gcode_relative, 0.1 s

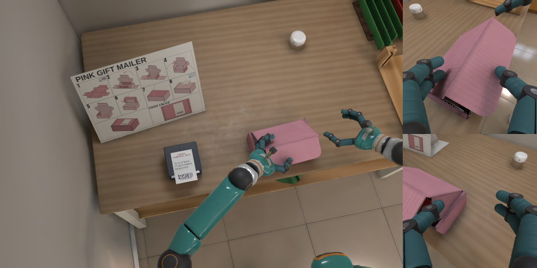R 548 -272 975, 77 34 -53, 44 -90 7, 80, tips 0 -49 146, 12 48 147, -12 47 147. L 539 -54 960, 30 -78 -54, -94 -33 -5, 79, tips 0 48 145, 12 -47 147, -12 -48 147. Base. Camera 281 317 2146, 32 -12 -94, -35 -94 0

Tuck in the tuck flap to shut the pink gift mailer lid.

T1 G91 G1 X15.9 Y9.3 Z-1.7 A-1.4 B2.5 C2.7 S79.9
T2 G91 G1 X0.0 Y0.0 Z0.0 A0.0 B0.0 C0.0 S77.9
T2 M100 (middle) 0.0 1.9 0.0
